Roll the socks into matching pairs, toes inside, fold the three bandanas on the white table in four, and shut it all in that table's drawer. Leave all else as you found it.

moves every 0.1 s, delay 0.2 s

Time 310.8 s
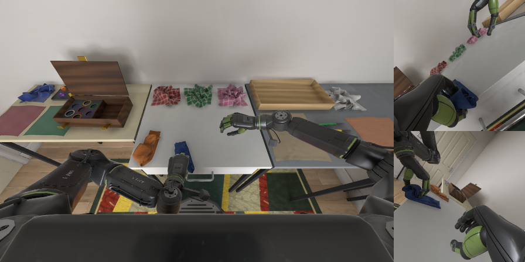C555 R536626341452587511415451520024t515527624i521566625m504567625r487567622l473568610e623575276 L489641305502595530494530405016t515468623i521437625m504436625r487439622l472438609e413600289 E500555

L500499501484500501500t500502501
L499500500490500501500m500500501r500501500l500501500
Lt500501500
Lt500501500r500501500
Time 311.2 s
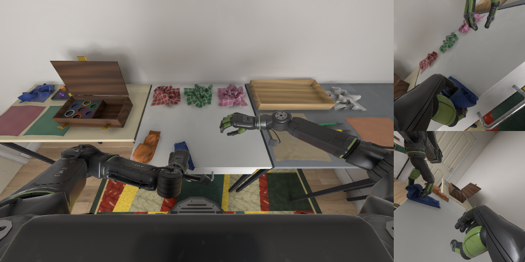C555 R536626340452587511415451520024t515527624i521566625m504567625r487567622l473568610e623575276 L489640305500600506494506400015t515468624i521438625m504437624r487441622l473439609e412597291 E500555

hold
hold
L499501501494500500500t500499500
L499500502488500500500t501493499i500503500m500502500
L499500503485500500500t501488497i500506499m500503499
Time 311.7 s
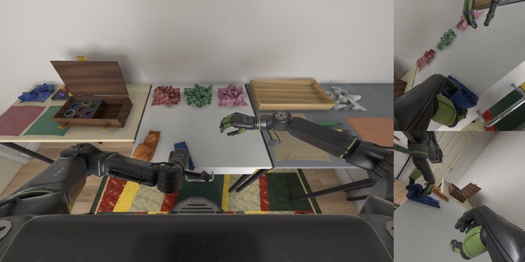C555 R536626340452587511415451520024t515527624i521566625m504567625r487567622l473568610e623575276 L489640305500600503493503400017t515469624i521438625m504437625r487442622l473440609e411596291 E500555

L499500504484500501500t501485496i500508498m500504499r500501500l500501500e500489509
L500499504484499501500t501487496i500508498m500504499r500502500l500502500
L500498503484497501500
L500498503484496500500i499507498m500504499r500503500l500502500
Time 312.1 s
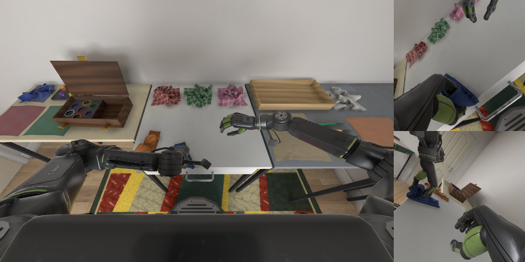C555 R536626340452587511415451520024t515527624i521566625m504567625r487567622l473568610e623575276 L489639306499599483493483402006t515462623i521442625m504440624r487442622l472440609e411593293 E500555

L500497503484496500500t501491497l500502500
L499497504484496500500t501492497i499506498
L499497505484496500500t501494499i500505499m500502500
L499498506485496500500t501495499i500504499l500501500
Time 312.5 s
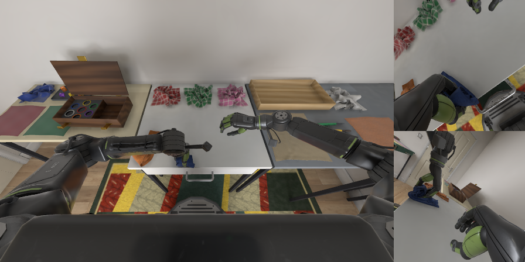C555 R536626340452587511415451520024t515527624i521566625m504567625r487567622l473568610e623575276 L489638306500591460498460409005t515462623i521442625m504442624r487445622l472443609e412591296 E500555

L499498506486496500500t501496499r500501500
L498498507487496499500t500496499r500502500l500502500
L497498507489496499500t500498500i500503500
L498499506491496499500t500499500i500502500m500501500
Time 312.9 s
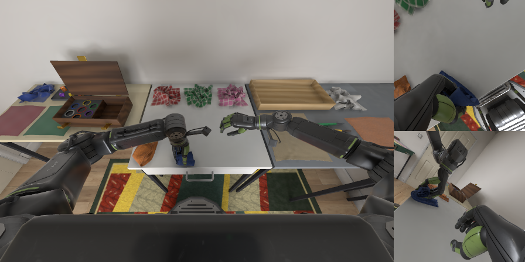C555 R536626340452587511415451520024t515527624i521566625m504567625r487567622l473568610e623575276 L489636308503580440504440420006t515463624i521442625m504442625r487445622l472444609e414591297 E500555

L498501506493496499500
L498502505494496499500m500501500r500502500l500501500
L498502504495496500500t500498500
L498501503497496500500
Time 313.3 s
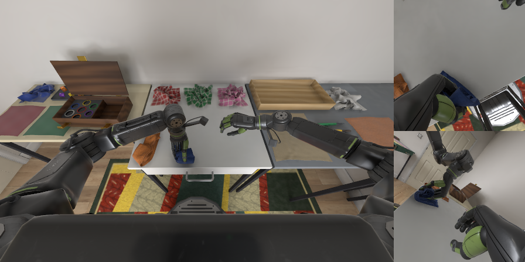C555 R536626340452587511415451520024t515527624i521566625m504567625r487567622l473568610e623575276 L489635311508570429507429430007t515465624i521443626m504442625r487447622l472446609e415590298 E500555

L498501502500496500500t500498500
Lm500501500
L499501499500499500500l500501500
Lm500502500
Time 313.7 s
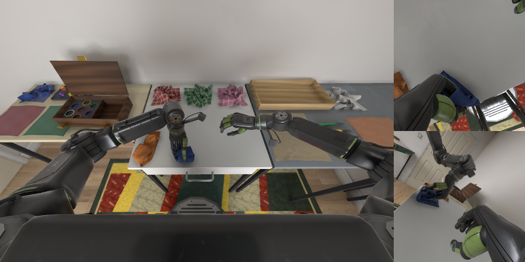C555 R536626340452587511415451520024t515527624i521566625m504567625r487567622l473568610e623575276 L489635312512567426511425434008t515465625i521443626m504442625r487448622l472447609e416591298 E500555

hold
L499500499501500500500m500501500
L499499499506500501500t500504500i500495501m500494501r500493501l499493501
L499498499512500502500t500515500i500484501m500487500r500482501l498481502
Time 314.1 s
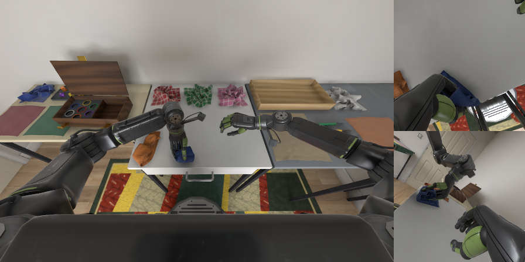C555 R536626340452587511415451520024t515527624i521566625m504567625r487567622l473568610e623575276 L489635312513567427512425434007t515466625i521443626m504443626r487449622l472448609e416591298 E500555

L499498499515500502500t500522500i500481500m500476500r499471500l500472500
L498499500516500502500t500519499i500483499m500481499r501479499
L498500501516500503500i500488499m500487499e496495502
L499500501516500503500r501494499l501493499
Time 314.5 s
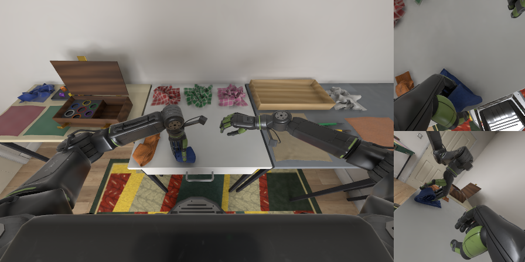C555 R536626340452587511415451520024t515527624i521566625m504567625r487567622l473568610e623575276 L488635313511579439514438422040t515482625i521427626m504426626r486426623l471425611e414590297 E500555

L499499500516500503500m500498500
L499499500517500503500
L499499500517500503500
L499500500517500503500
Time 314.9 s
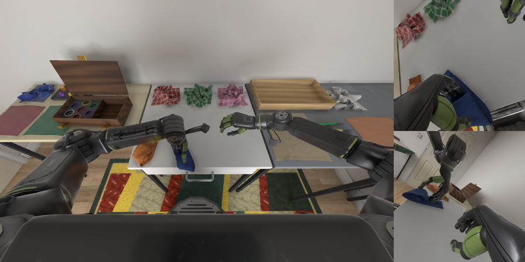C555 R536626340452587511415451520024t515527624i521566625m504567625r487567622l473568610e623575276 L488634314507591460516460410056t515489624i521418625m504418625r488417622l472415609e413589298 E500555

L500500500517500503500
L500499500517500503500
L499499501517500503500
L498499501517500503500e505499503
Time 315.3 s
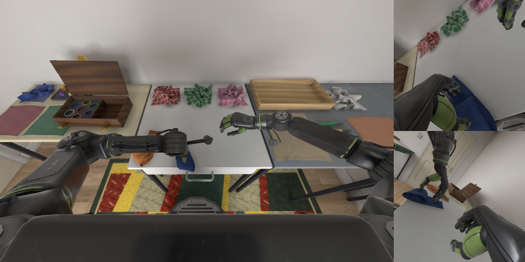C555 R536626340452587511415451520024t515527624i521566625m504567625r487567622l473568610e623575276 L488634316503599485517485403056t515489624i521418625m504417625r488417622l472415609e414590298 E500555

L499499502516500502500
L499498503515500502500
L498499503513500502500
L498499503511500502500
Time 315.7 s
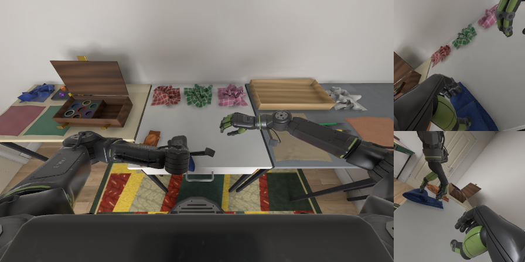C555 R536626340452587511415451520024t515527624i521566625m504567625r487567622l473568610e623575276 L488633318499600510518510402056t515489624i521418625m504417625r488417622l472415609e416590298 E500555

L499500503507500502500
L499500503504500501500
hold
hold
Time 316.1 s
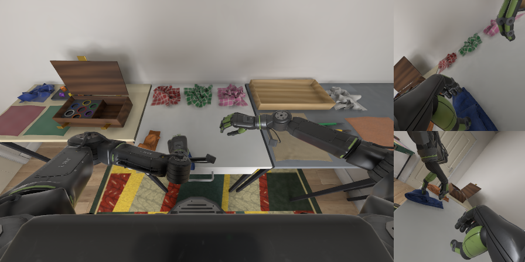C555 R536626340452587511415451520024t515527624i521566625m504567625r487567622l473568610e623575276 L487632320496597523517523404056t515489624i521418625m504417625r488417622l472415609e418591299 E500555

hold
L498500496500499500500t500494500i500505500m500505500r500505500l500504500
L497499492500498500500e502498502
L499499488t500494500i500505500m500505500r500505500l500504500e506492508
L502501487t500498500i500501500m500501500r500506500l500506500e511484515
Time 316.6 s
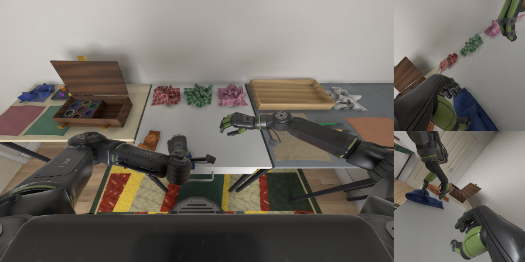C555 R536626340452587511415451520024t515527624i521566625m504567625r487567622l473568610e623575276 L487632320496597524518524405051t515487624i521420626m504420625r488419622l472417609e418591299 E500555

L505505486500500499500t501493500i500504500m500502500r500506500l500506500e520471525
L502507489501500500500t500498500i500502500m500501500r500505500l500506500e526460530
L498509494502499501500t500492499i500506499m500503499r500504500e520473519
L497511497502499501500t500502500i500499500m500501500r500497500l500497500e511493506
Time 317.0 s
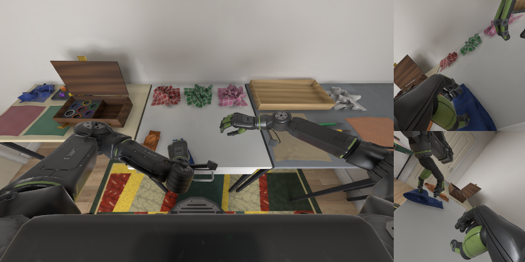C555 R536626340452587511415451520024t515527624i521566625m504567625r487567622l473568610e623575276 L488633314496597525519525405042t515481624i521424626m504423625r488426622l472424609e423585305 E500555

L498511497502500501500i500499500
L499509498502500501500
L499506499t499504501
L499505499
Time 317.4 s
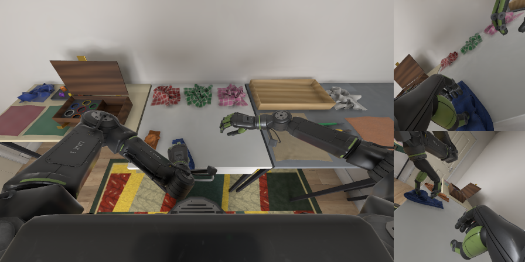C555 R536626340452587511415451520024t515527624i521566625m504567625r487567622l473568610e623575276 L487636313495596528519529406039t516479624i521425625m504425625r488425622l472423609e429579310 E500555

L499505500t499506501
hold
Lt500507501
Lt500508501
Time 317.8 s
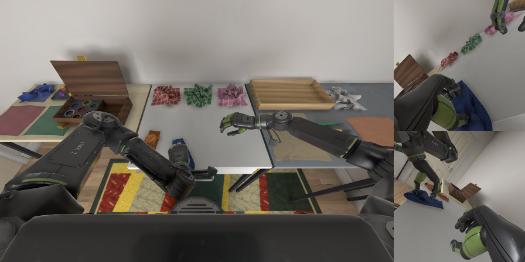C555 R536626341452587511415451520024t515527624i521566625m504567625r487567622l473568610e623575276 L487637314495596528519529406038t515478624i521425625m504424625r488424622l472422609e429580310 E500555

hold
Lt500509501
hold
Lt500509501
L498504500500501500500t500510501
L498503502499502500500
L497504506499503501500t500510501
L496504510498503501500
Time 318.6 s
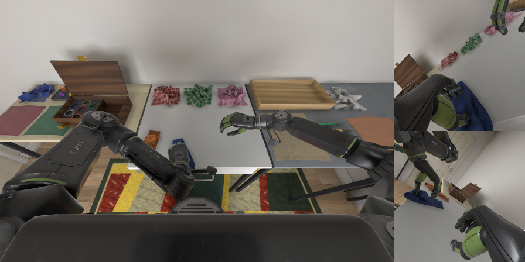C555 R536626341452587511415451520024t515527624i521566625m504567625r487567622l473568610e623575276 L487636314495596528518528406041t515481624i521425625m504424625r488424622l472422609e428579310 E500555

L495505514498503500500
L494506517498503500500t500503500
L494506518499504500500t500499500e488485501
L494506518499504500500t500497500
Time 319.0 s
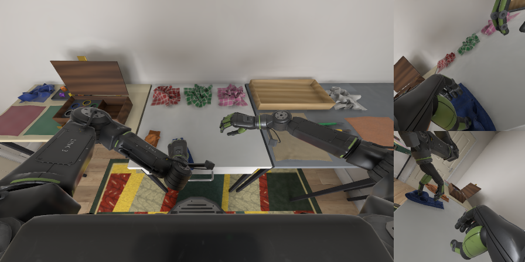C555 R536626341452587511415451520024t515527624i521566625m504567625r487567622l473568610e623575276 L487636319496597524514525404049t515489625i521425625m504425625r488424622l472422609e424575310 E500555

L495506517499503500500t501495500
L495505515499503500500t501494500
L496505511499503500500t501494500
L497505508499502500500t501495500
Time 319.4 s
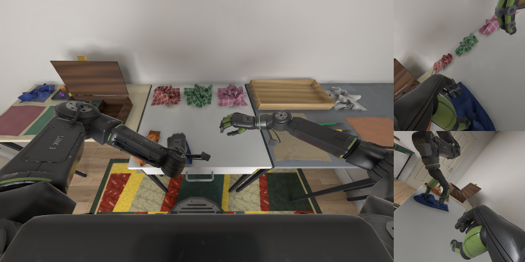C555 R536626341452587511415451520024t515527624i521566625m504567625r487567622l473568610e623575276 L485637326498598521510521403047t514487625i521425625m504425625r488424622l472422609e419570310 E500555

L498504505
Lt501498500
hold
hold
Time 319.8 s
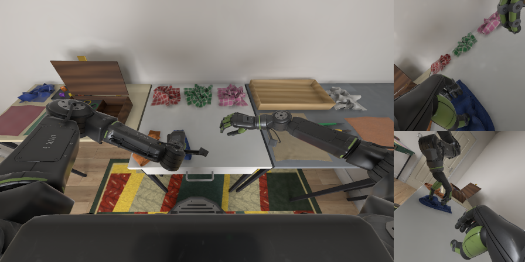C555 R536626341452587511415451520024t515527624i521566625m504567625r487567622l473568610e623575276 L485637329498598519507519402042t515481624i521425625m504425625r488424622l472422609e417568309 E500555

L498504499497500500500t500491500i500509500m500509500r500510500l500509500
L498505499494500499500t500489500i500512500m500512500r500512500l500511500
L499505499494499499500t500489500i500512500m500512500r500512500l501511500
L499504498494499499500t500499500i500501500m500501500r500505500e498496500
L499504498494499499500t501493498i500504499m500502499r500505500l500506500e499496500
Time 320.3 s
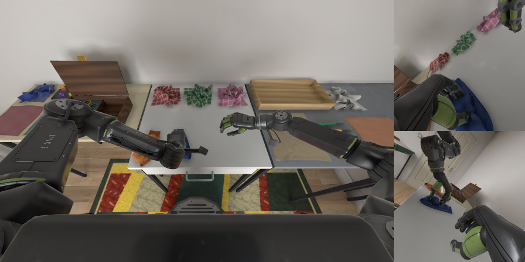C555 R536626340452587511415451520024t515527624i521566625m504567625r487567622l473568610e623575276 L484638328499599515507515401027t515474624i521432626m504432625r488432622l472429610e416567309 E500555

L499504498495499499500t501487496i499507497m500503498r500505500l500505500e499496500
L499503497496499500500t502485495i499510497m500506498e499498500
L499502497497499500500t501489497m500504499e500499500
L499502497
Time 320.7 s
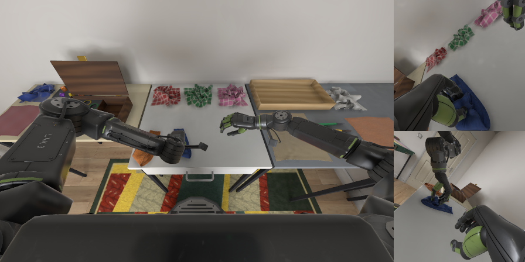C555 R536626340452587511415451520024t515527624i521566625m504567625r487567622l473568610e623575276 L484639327500600506509506401013t515465622i521439625m504436625r488439622l472437610e415566309 E500555

L499502497498500500500l500501500
L499502497498500500500t501492498i500506499m500503500r500501500
L499502498498500499500l500502500
Lr500502500
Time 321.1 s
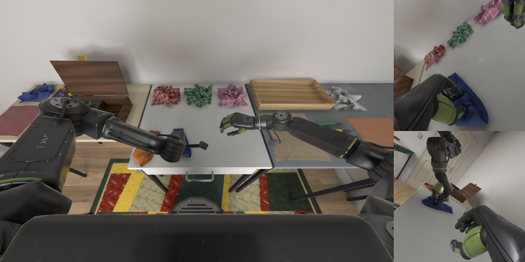C555 R536626340452587511415451520024t515527624i521566625m504567625r487567622l473568610e623575276 L484639326499600502510502401006t515461622i520440624m504439624r488441622l473439610e415566309 E500555

Li500507498m500503499r500502500l500502500
Lt501495499i500506499r500502500l500502500
Lt500498499i500504499
Lt500499500m500502500r500502500
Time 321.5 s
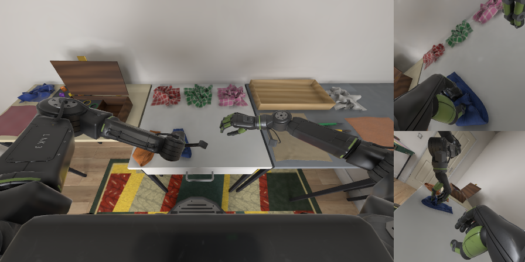C555 R536626340452587511415451520024t515527624i521566625m504567625r487567622l473568610e623575276 L484639326500600501510501401005t516461622i521441625m504440625r488443622l472442610e414566309 E500555

L500501498499500500500l500501500
L500495499496500500500t501493498i500506498m500503499
L500489499493500500500t501488496i499508498m500504499
L500487500491499499500
L500487499489499499500t501488496
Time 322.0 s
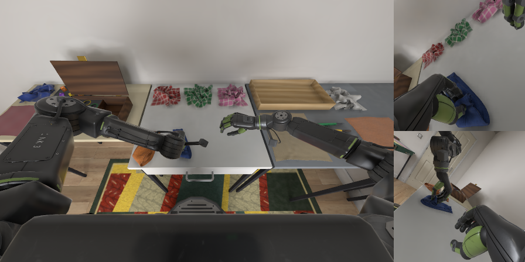C555 R536626340452587511415451520024t515527624i521566625m504567625r487567622l473568610e623575276 L485637326500600497510497401005t516462623i521442625m504441625r487445622l472443610e414565309 E500555

L500487497488499499500i500508497m501504498r500501499l500501500
L501489494486499498500t501489497m501504499e495486500
L501493492486499498500t501491497i500507498r500502500
L501497491486499498500t501492497m500503499l500501500
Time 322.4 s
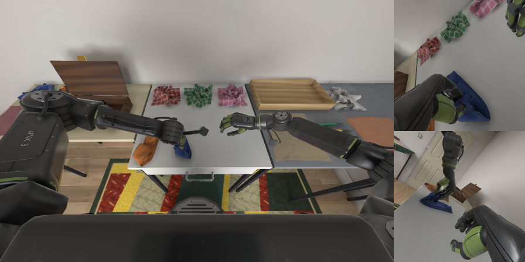C555 R536626340452587511415451520024t515527624i521566625m504567625r487567622l473568610e623575276 L485631324502598480512480403004t515461623i521442625m504442625r488446622l472444610e412560309 E500555

L502501490486498498500t500493498i500506499l500501500
L502503489487498498500t500494498i500505498m500502499
L502505488487499498500t500495499i500504499
L502507489487499498500t500496499i499503499m500501500r500501500l500501500
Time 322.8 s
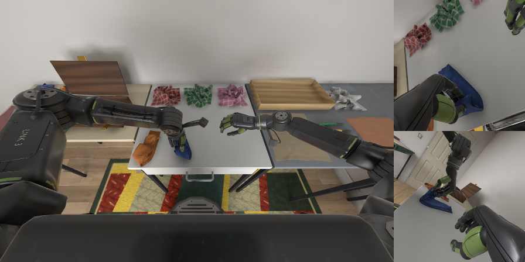C555 R536626340452587511415451520024t515527624i521566625m504567625r487567622l473568610e623575276 L486630320505591460513459410005t516463624i521443625m504443625r488447622l472445610e412558308 E500555

L502510491488499498500t500497499i499502499
L501512492488499498500t500498499i500502499
L500513494488499498500i500502500m500501500
L500513496489499498500t500498500i500501500
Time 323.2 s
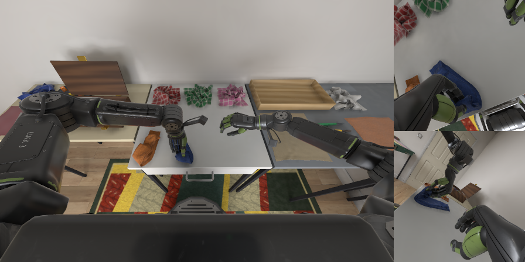C555 R536626340452587511415451520024t515527624i521566625m504567625r487567622l473568610e623575276 L487633315509582444513443419006t515464624i521443625m504443625r487448622l472446610e412561308 E500555

L500509498i500502500
hold
L499501499500500500500l501501500
Lr500501500
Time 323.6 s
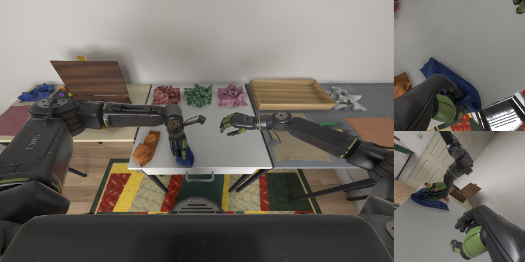C555 R536626340452587511415451520024t515527624i521566625m504567625r487567622l473568610e623575276 L488637313511574434512433427006t515465625i521443626m504443625r488448622l472447610e413565308 E500555

Ll500501500
L499500498502498500500t500504500i500495500m500494500r499493501l498493501
L499500498504496500500t500516501i500483501m500487501r499482501l498482502
L498501498508495501500t500524500i500478500m500476500r500470500l499473501e497493500
L498501500510495502500i500481500r501478499
L498501501511496503500t500512499i500485499m500483499l501488499
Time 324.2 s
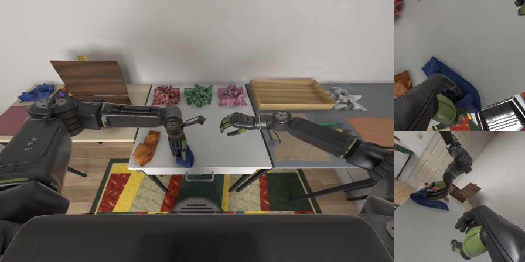C555 R536626340452587511415451520024t515527624i521566625m504567625r487567622l473568610e623575276 L488636313513577437515436425024t515473625i521433626m504434626r487437623l470435611e412565307 E500555

L498503501510497503500i500487499m500486500r500494499l502492498
L498503500i500488499m500488500
Li500489500m500489501r500497500
L498504498498500500500i500490500
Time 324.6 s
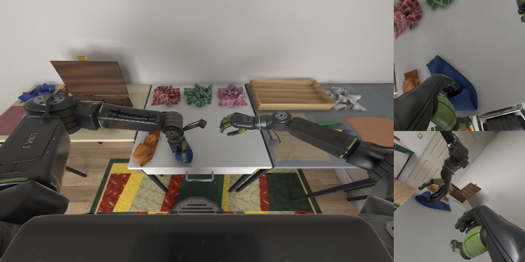C555 R536626340452587511415451520024t515527624i521566625m504567625r487567622l473568610e623575276 L487636314513586450522449417054t515489624i521420625m504419624r487418622l472416610e412563308 E500555

L498504497497500499500
L499504497
L499504496
L499504495500500501500m500494502
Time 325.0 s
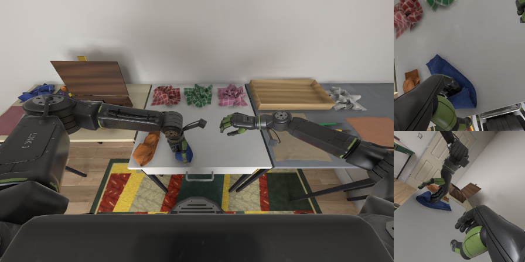C555 R536626341452587511415451520024t515527624i521566625m504567625r487567622l473568610e623575276 L487636314514585449521448418059t515490624i521417625m504416624r487416622l473414609e412562308 E500555

L499504494501500501500
L500504494503500501500i500495501
L500504493504500501500m500496502
L500504492507500502500i500497501m500498502
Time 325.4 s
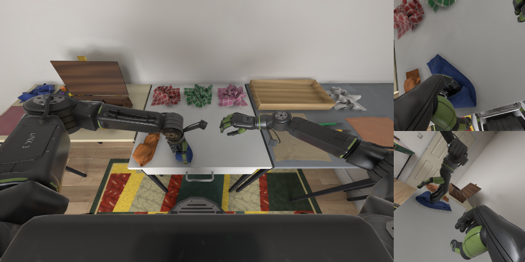C555 R536626340452587511415451520024t515527624i521566625m504567625r487567622l473568610e623575276 L488635313513587452522450416061t515490624i521414625m504414625r487416622l473414609e412562308 E500555

L500505491509500503500i500499500
L500506490512500504500m499500501
L500507490514500504500i500501500
L501507491515500504500i500502500m499501500e518506506
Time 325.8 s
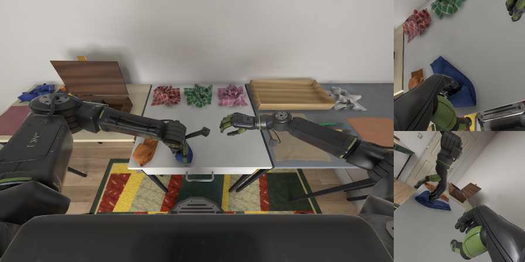C555 R536626340452587511415451520024t515527624i521566625m504567625r487567622l473568610e623575276 L488636311510593464524462410062t515490624i521412626m504413626r487416622l473414609e414563309 E500555

L501507492515500504500i500503500e519505507
L501507493515500504500i500503500m500502499
L500507494515500504500i500503500
L500508495515500504500
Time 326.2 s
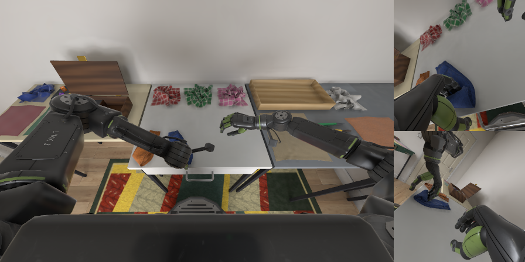C555 R536626340452587511415451520024t515527624i521566625m504567625r487567622l473568610e623575276 L489638309504599486525485404060t515490624i521414626m503414626r487416622l473414609e421565312 E500555

L500508495515500504500m501501500
L500508496516500504500i500502500
L499508497516500504500m501501500e527513500
L500507497514500504500i500501499m500501500e527508501
